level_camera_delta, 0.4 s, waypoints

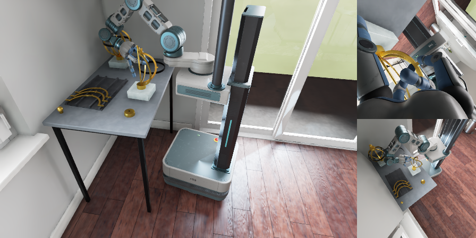R -190 527 1212, 84 50 -22, 50 -86 -9, 84, tips 0 -126 136, 16 0 157, 0 -23 99, -15 0 157. Base. Camera 1457, 1 62 78, 100 -2 0

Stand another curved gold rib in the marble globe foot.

R500501500500500501501t500500500i486500492m500500500r515500492 B500500500
